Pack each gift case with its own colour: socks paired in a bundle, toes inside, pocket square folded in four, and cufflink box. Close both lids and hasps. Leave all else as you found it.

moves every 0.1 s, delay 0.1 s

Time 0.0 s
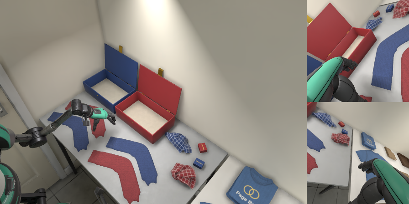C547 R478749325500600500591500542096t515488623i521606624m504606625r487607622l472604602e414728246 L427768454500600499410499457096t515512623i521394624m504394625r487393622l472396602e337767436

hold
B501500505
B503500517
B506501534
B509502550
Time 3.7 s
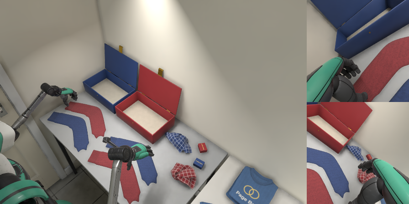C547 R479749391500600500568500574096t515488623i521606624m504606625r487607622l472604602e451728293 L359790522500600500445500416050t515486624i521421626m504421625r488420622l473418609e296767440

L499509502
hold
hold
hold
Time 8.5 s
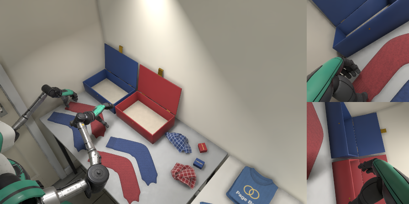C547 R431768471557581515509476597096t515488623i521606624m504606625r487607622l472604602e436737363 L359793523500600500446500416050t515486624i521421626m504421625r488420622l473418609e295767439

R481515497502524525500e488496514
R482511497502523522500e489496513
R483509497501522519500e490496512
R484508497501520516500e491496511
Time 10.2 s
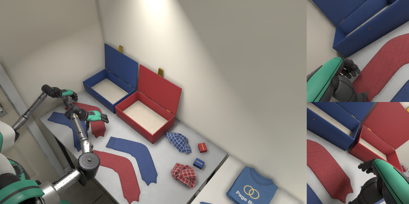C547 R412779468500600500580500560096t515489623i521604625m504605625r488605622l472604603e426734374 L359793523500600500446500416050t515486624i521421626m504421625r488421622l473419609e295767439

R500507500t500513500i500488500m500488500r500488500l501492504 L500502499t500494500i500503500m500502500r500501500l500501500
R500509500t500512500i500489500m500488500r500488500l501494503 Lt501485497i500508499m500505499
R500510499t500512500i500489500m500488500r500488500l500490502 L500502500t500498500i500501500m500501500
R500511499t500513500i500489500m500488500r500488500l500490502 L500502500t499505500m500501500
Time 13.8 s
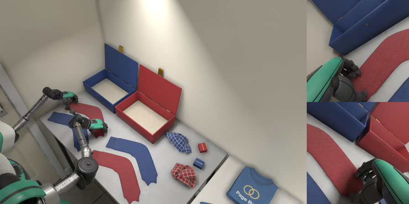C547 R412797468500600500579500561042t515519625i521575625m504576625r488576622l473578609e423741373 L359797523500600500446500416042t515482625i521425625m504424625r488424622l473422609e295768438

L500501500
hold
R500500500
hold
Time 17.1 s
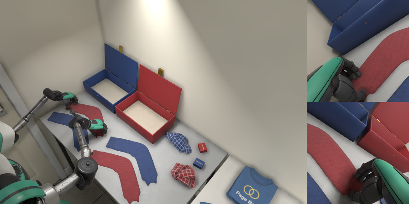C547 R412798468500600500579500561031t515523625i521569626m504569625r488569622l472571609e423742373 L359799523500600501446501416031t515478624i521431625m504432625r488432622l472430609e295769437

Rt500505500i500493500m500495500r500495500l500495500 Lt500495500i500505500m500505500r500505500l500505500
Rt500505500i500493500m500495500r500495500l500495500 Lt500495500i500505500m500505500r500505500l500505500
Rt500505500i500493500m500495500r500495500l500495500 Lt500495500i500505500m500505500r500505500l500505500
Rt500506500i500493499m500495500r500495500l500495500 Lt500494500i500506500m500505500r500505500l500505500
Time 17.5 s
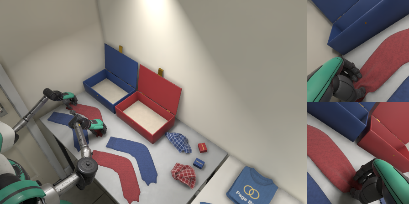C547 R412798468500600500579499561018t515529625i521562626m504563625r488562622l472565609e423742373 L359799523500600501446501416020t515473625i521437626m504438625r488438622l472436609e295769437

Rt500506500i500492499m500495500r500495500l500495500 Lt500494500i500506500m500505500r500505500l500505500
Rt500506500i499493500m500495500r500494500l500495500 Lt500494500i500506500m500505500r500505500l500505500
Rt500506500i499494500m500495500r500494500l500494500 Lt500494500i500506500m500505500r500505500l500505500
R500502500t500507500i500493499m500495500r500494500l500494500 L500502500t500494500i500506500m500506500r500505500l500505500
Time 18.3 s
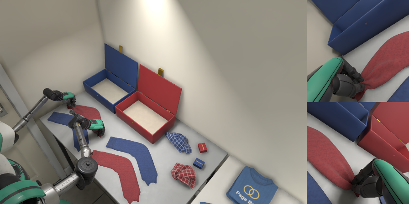C547 R412798468500600500579500561000t515538626i521551626m504551626r488548622l472551610e423742373 L359799523500600501446501416001t515465626i521449626m504448627r488451622l472449609e295769437

Rt503529488i498485494m500493496 Lt504464484i498518492m501510494
Rt505536482i498480491m501491494r500499500 Lt504462481i497520490m501512493
Lm501512494
Li498521490
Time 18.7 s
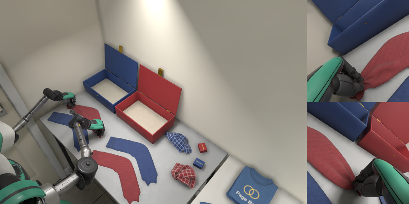C547 R411798468500600500579500561000t513546623i519550625m504549625r488547622l473549609e423742373 L359799523500600501446501416000t515463626i521449626m503449626r488453622l472451609e295769437

Rt506528485 L500502500t505463482
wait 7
R500502500 L500503500
hold
L500502500
hold
hold
hold
hold
R501498501 L501498501
R502494501 L501494501
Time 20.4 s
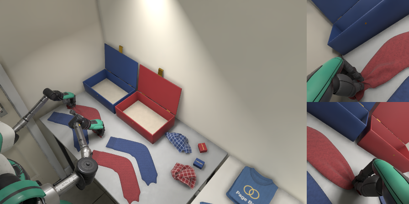C547 R412798468500600500579500561000t513547623i521550626m505550625r488547622l473549609e423742373 L359799523500600501446501416000t515463625i522448626m501449626r488453622l472451609e295769437

R502489502 L502489502
R502486502 L502486502
R502484502 L502484502
R503484502 L502484501
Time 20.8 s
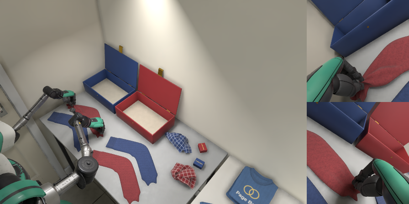C547 R412794469500600500579500561000t513547623i521550626m505550625r488547622l473549609e423740373 L360795524500600501446501416000t515463625i522448626m501450626r488453622l472451609e296768438

R503483502 L502483501
R503482502t503511496i499493497m499497498r500504500l500504500 L503482502
R503481501 L503480502
R503480500i499492496 L503480501
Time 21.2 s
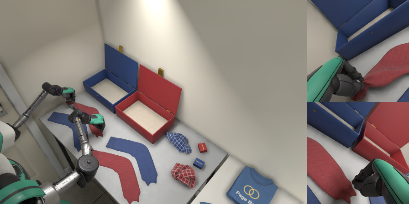C547 R414787470500600500579500561000t513546623i521551626m504550625r488549622l473551609e424738374 L361788524500600501446501416000t515463625i522448626m501450626r488453622l472451609e297766441

R502480500t503513495i499490496m500496498 L502479500
R502479500t502509496i500492497m500497499 L502479499
R504478498t502503498i500495498m500499499e506488500 L503478498
R505476496t501497500i500498500m501500500 L504477496
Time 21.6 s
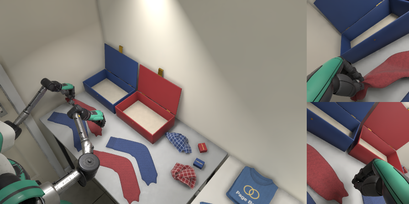C547 R415779470500600500579500561000t513547623i522552626m503551625r488551622l473553609e426735374 L362780524500600501446501416000t515463625i522448626m501450626r488453622l472451609e299764443

R507475493t501498500m501500500 L506474493
R509474490t501500499m500499500 L509473491
R511474488t500501499m499500500 L512473488
R514474487 L514475486
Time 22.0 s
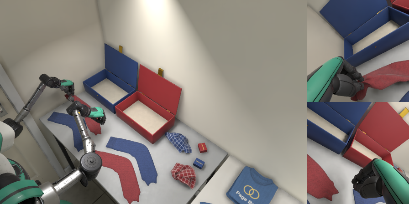C547 R418769467500600500579500561000t514544623i522552626m504550625r488551622l473553609e429731373 L365769522500600501446501416000t515463625i522448626m501450626r488453622l472451609e301761446

R515478486 L515479485
R515483484i500498499 L515483485
R516490484 L516489484
R516494484e515497485 L516494484
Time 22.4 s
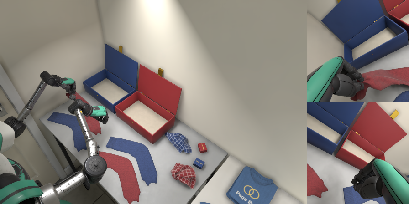C547 R424761461500600500579500561000t514544623i522551626m503550625r488551622l473553609e435729368 L371761516500600501446501416000t515463625i522448626m501450626r488453622l472451609e305759447

R517497483 L517497483
R517497482 L517497482
R518498481m501500500 L518498481
R519498480 L519498480
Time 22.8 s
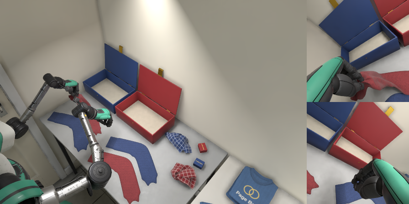C547 R430759454500600500579500561000t514545622i523552626m503550625r488551622l473553609e441728361 L377760509500600501446501416000t515463625i522448626m501450626r488453622l472451609e308760447

R520499479 L520498479
R520499478m500499500 L520498478
R521499477 L521498477
R522498476 L521498476499500500500
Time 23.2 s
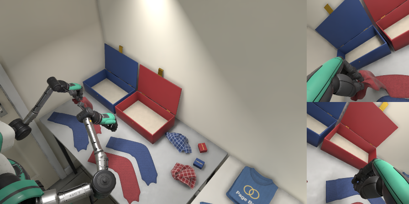C547 R438759445500600500579499561000t514544623i523552626m504550625r488551622l473553609e447729352 L385759500500600501446501416000t515463625i522448626m501450626r488453622l472451609e313761445

R522499476e513497473 L522498476
R522499476 L522499476
R522499475 L522499475
R522498475 L522498475
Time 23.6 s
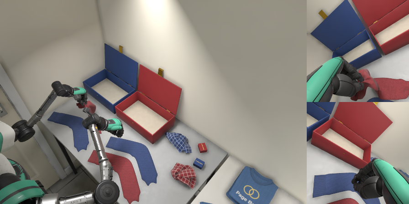C547 R447758435501600500579499561000t514544623i523552626m504550626r488551622l473553609e452729341 L394759490500600500446500416000t515463625i522448626m501450626r488453622l472451609e319762443

R522499475 L522498474
R522499475 L522499475
R522500475 L522499475
R522499475500500501500 L522499475e513496498
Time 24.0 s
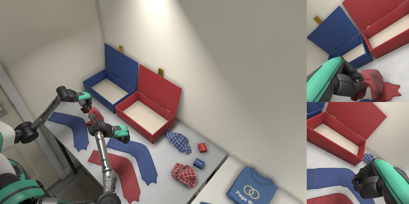C547 R456758425501600500579499561000t514544623i523552626m504550626r488551622l473553609e455729330 L403759480500600500446500416000t515463625i522448626m501450626r488453622l472451609e325762440

R522499475i500499500 L522499475e509493502
R521499476 L521499476e508491505
R520499477 L520499477e508490506
R519500477 L519500477e508490506
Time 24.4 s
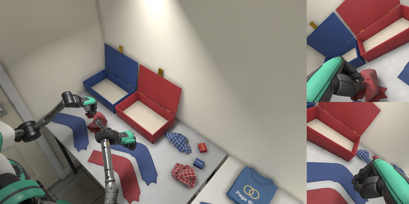C547 R465758415500600500579500561000t514544623i523552626m504550626r488551622l473553609e456727318 L412758470500600500446500416000t515463625i522448626m501450626r488453622l472451609e329760440

R519500478i499498499 L519499478e509489506
R518499479 L518499478e509489505
R517499479 L517499480e509488505
R516499480 L516499480e509488504
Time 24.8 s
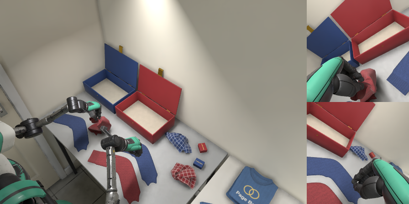C547 R472758407500600500579500561000t514544623i522552626m504550626r488551622l473553609e456726308 L419758461500600500446500416000t515463625i522448626m501450626r488453622l472451609e333755443

R515500482 L515499481e509488504
R515500483 L515500482e509488504
R514501484 L514501484e508487504
R513502484 L513502485e508488504
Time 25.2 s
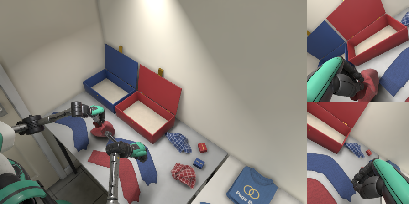C547 R479758399500600500579500561000t514544623i522552626m504550626r488551622l473553609e454723300 L425758454500600500446500416000t515463625i522448626m501450626r488453622l472451609e337750444

R511504485 L511503485e507488504
R511506485 L511505485e506489504
R510505487 L510505487e505488503
R509506488 L510506488e505489503
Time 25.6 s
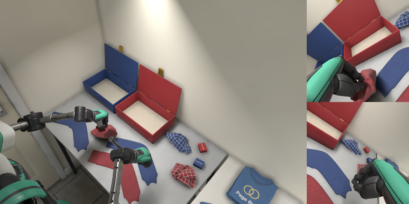C547 R483760393500600500579500561000t514544623i522552626m504550626r488551622l473553609e453721294 L430760448500600500446500416000t515463625i522448626m501450626r488453622l472451609e340745446

R508506489t500501500i500499500 L508505489e505491502
R508506490 L507505489e506494500
R507504491t500501499 L507504490e505495500
R506503492 L506504492e504495500
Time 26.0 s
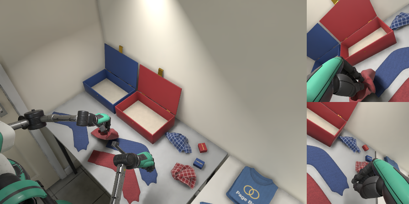C547 R487762389500600500579500561000t514544623i523552626m504550626r488551622l473553609e451720290 L433762443500600500446500416000t515463625i522448626m501450626r488453622l472451609e342742446

R503502495
hold
Ri499498499
hold
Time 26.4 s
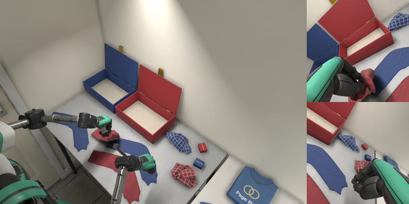C547 R488763387500600500579500561000t514544622i523552626m504550625r488551622l473553609e451720288 L435763442500600500446500416000t515463625i522448626m501450626r488453622l472451609e343740446

hold
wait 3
Ri500498500 L500499500
Rt500498501i501501501m500502500r500503500l499502500 L499497501
Rt499487502i502511502m500511501r500507500l498510501 L497495502e498493506
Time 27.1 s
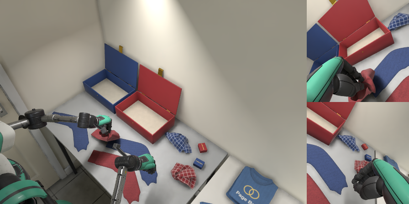C547 R488763387500600500579500561000t514544622i522552626m504550625r488551622l473553609e451720288 L434763442500600500446500416000t515463625i522448626m501450626r488453622l472451609e343740446

Rt499476501i500521500m499523502r500517500l499519500 L496493504e496489508
Rt500477501i500521501m500516500r500520500 L495492505e496489508
Ri499515499m501511499 L495490505e496492506
Ri499506498m501506498r500508500l501507499 L495490505
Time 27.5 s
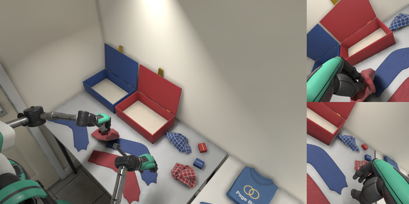C547 R488762387500600500579500561030t513523624i523569628m503569627r488567622l471570610e451719288 L433761444500600500446500416000t515463625i522448626m501450626r488453622l472451609e342737449

Rt501499500 L495488506
Ri499500499m500502500 L494487506
L493486506
L494485506
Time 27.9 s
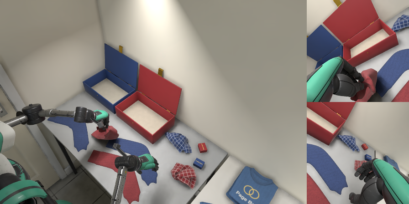C547 R488763387500600500579500561041t514518624i522575626m504574625r487574622l472577609e451720288 L431756446500600500446500416000t515463625i522448626m501450626r488453622l472451609e340735451

Rt501501500 L494484506
Ri500499499 L494484506
L494483505
L494481505
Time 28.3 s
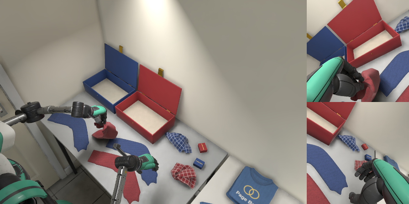C547 R488763387500600500579500561040t515519624i521575626m504574625r487574622l472577609e451720288 L429750448500600500446500416000t515463625i522448626m501450626r488453622l472451609e339733452

L495481505
L495480504
L496479503
L497478502
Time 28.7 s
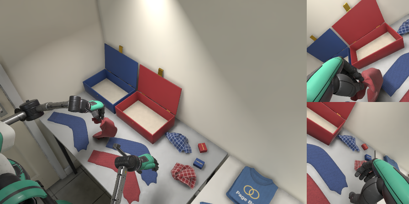C547 R488763387500600500579500561040t515519624i521574625m504574625r487574622l472577609e451720288 L427743450500600500446500416000t515463625i522448626m501450626r488453622l472451609e339730453

L498478502
L499477501e503484502
L499475499e503478503
L498472497e501473504
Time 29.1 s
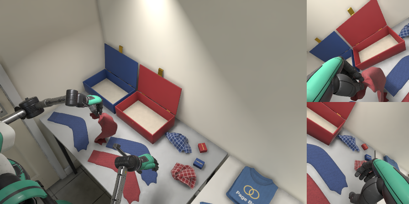C547 R488763387500600500579500561040t515519624i521574625m504574625r487574622l472577609e451720288 L426734451500600500446500416000t515463625i522448626m501450626r488453622l472451609e341725454

L497470495e500468504
L497468495e498464504
L497467493500501500500e497462503
L496468492e497462501
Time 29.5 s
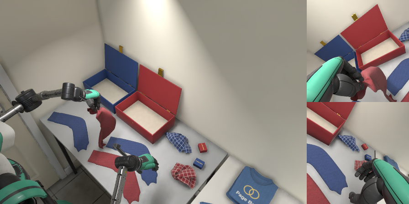C547 R488763387500600500579500561040t515519624i521574625m504574625r487574622l472577609e451719288 L425722450500600500446500416000t515463625i522448626m501450626r488453622l472451609e341713456

L496469491e499466498
L496470491500500500500e497469497
L497473490e499471495
L497477490e498474495
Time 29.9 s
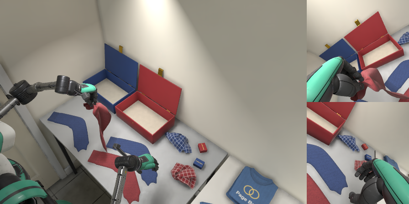C547 R488763387500600500579500561040t515519624i521574625m504574625r487574622l472577609e451720288 L424710446500600500446500416000t515463625i522448626m501450626r488453622l472451609e339699455

L497483490e499478495
L498486491e500482495
L500491490e501488495
L502492488500501500500e502487494
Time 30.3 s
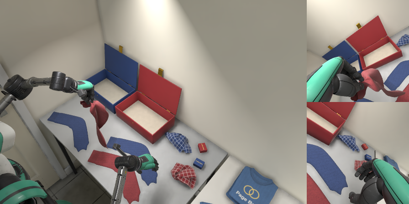C547 R488763387500600500579500561040t515519624i521574625m504574625r487574622l472577609e451720288 L423702443500600500446500416000t515463625i522448626m501450626r488453622l472451609e339690453

L505495485500502500500e502486493
L507495484500502500500e504484491
L510495482500503500500e505483489
L511495481500503500500e506484488
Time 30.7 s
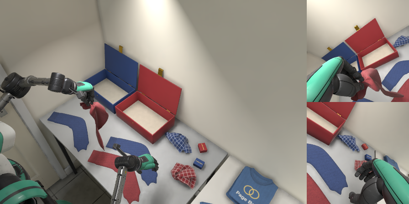C547 R488763387500600500579500561040t515519624i521574625m504574625r487574622l472577609e451720288 L425700437500600500444500417000t515463625i522448626m501450626r488453622l472451609e340684451

L512498480500504500500e507484487
L512496480500504500500e506483486
L512498481500503500500e504483486
L512499482500503500500e505486486
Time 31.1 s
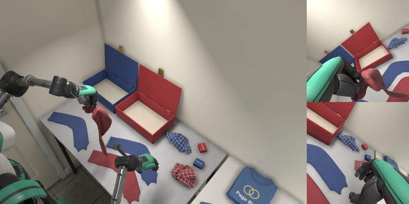C547 R488762387500600500579500561040t515519624i521574625m504574625r487574622l472577609e451719288 L429698429500600500440500420000t515463625i522448626m501450626r488453622l472451609e342678445

L511498484500503500500e507491488
L510499485499503500500e508496490
L509499487
L507499489500502499500
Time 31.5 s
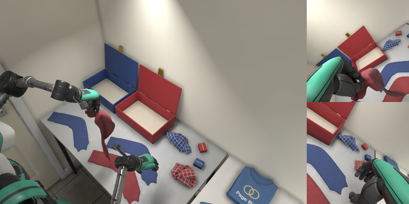C547 R488763387500600500579500561040t515519624i521574625m504574625r487574622l472577609e451719288 L434698423499600500437500422000t515463625i522448626m501450626r488453622l472451609e345674440

L504499493
hold
Lt504463482
hold
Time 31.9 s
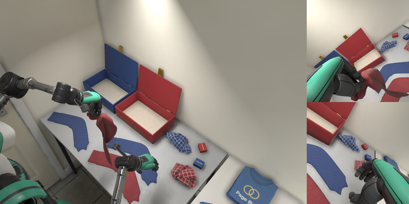C547 R488763387500600500579500561040t515519624i521574625m504574625r487574622l472577609e451720288 L436698420500600500436500423000t515463625i522448626m501450626r488453622l472451609e347673438

hold
hold
hold
B501496501
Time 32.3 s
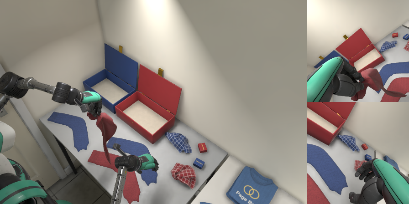C547 R488763387500600500579500561040t515519624i521574625m504574625r487574622l472577609e451720288 L436698420500600500436500423000t515463625i522448626m501450626r488453622l472451609e347673438

B503486501
L501500499 B506473500
B508460500
B510450500
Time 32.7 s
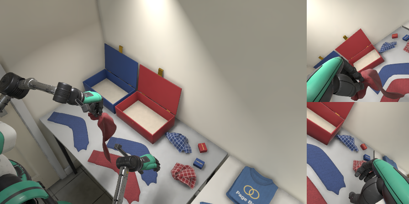C547 R491762386501600500579500561040t515519624i521574625m504574625r487574622l472577609e455720286 L439697418501600500436500423000t515463625i522448626m501450626r488453622l472451609e351673436

B512443500
B513440500
B513441501
B511446501
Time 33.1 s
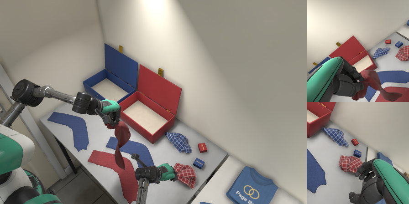C547 R511763373500600500579500561040t515519624i521574625m504574625r487574622l472577609e475720275 L460698406500600500436500423000t515463625i522448626m501450626r488453622l472451609e370673425

B510455500
B507466500
B504480500
hold
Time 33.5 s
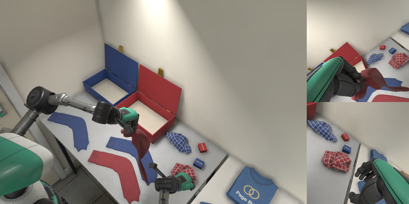C547 R529763364500600500579500561040t515519624i521574625m504574625r487574622l472577609e491720265 L477698396500600500436500423000t515463625i522448626m501450626r488453622l472451609e387673415

hold
hold
hold
hold
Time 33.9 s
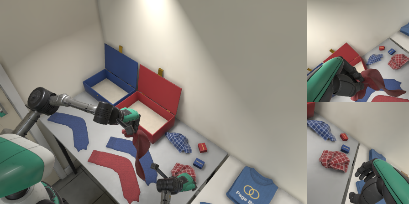C547 R529762363500600500579500561040t515519624i521574625m504574625r487574622l472577609e493720264 L477697396500600500436500423000t515463625i522448626m501450626r488453622l472451609e388673414

hold
hold
hold
hold
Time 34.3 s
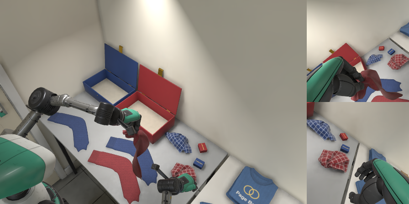C547 R530763363500600500579500561040t515519624i521574625m504574625r487574622l472577609e493720264 L478698395500600500436500423000t515463625i522448626m501450626r488453622l472451609e388673414

hold
hold
hold
hold
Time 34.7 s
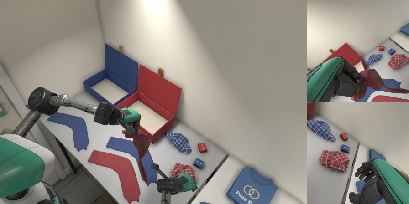C547 R529763363500600500579500561040t515519624i521574625m504574625r487574622l472577609e493720264 L478698395500600500436500423000t515463625i522448626m501450626r488453622l472451609e388673414

hold
hold
hold
hold
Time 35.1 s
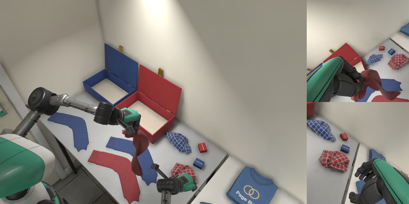C547 R529763363500600500579500561040t515519624i521574625m504574625r487574622l472577609e493720264 L478698395500600500436500423000t515463625i522448626m501450626r488453622l472451609e388673414

hold
hold
hold
hold
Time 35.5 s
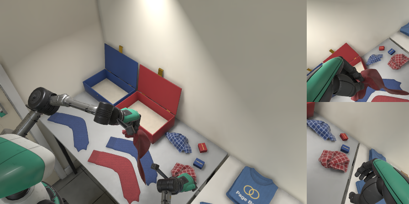C547 R529763363500600500579500561040t515519624i521574625m504574625r487574622l472577609e493720264 L478698395500600500436500423000t515463625i522448626m501450626r488453622l472451609e388673414

hold
hold
hold
hold
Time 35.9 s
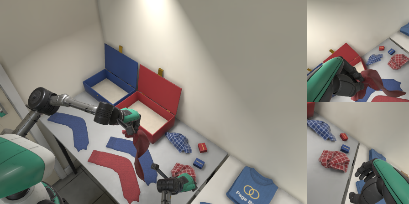C547 R529763363500600500579500561040t515519624i521574625m504574625r487574622l472577609e493720264 L478698395500600500436500423000t515463625i522448626m501450626r488453622l472451609e388673414

hold
hold
hold
hold
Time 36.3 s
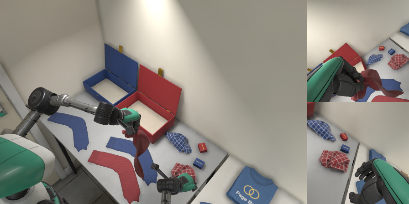C547 R529763363500600500579500561040t515519624i521574625m504574625r487574622l472577609e493720264 L478698395500600500436500423000t515463625i522448626m501450626r488453622l472451609e388673414

hold
hold
hold
hold
